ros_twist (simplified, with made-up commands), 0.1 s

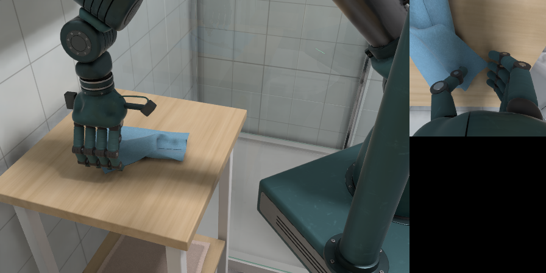R 376 417 33, -3 2 -100, -78 62 3, 39, tips 0 -31 144, 35 27 147, 12 27 147, -12 27 147, -35 28 146. Camera -292 534 543, 72 -36 -59, -45 -89 -1

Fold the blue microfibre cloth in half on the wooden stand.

twist: {linear: {x: -0.002, y: -0.004, z: -0.007}, angular: {x: 0.00, y: 0.00, z: 0.00}}
gripper: {position: 0.032}
thumb: {thumb_x: 0.000, thumb_y: 0.000, thumb_z: 0.000}
index: {index_x: 0.000, index_y: -0.009, index_z: 0.000}
middle: {middle_x: 0.000, middle_y: -0.016, middle_z: -0.005}
ring: {ring_x: 0.000, ring_y: -0.009, ring_z: 0.000}
little: {little_x: 0.000, little_y: 0.000, little_z: 0.000}
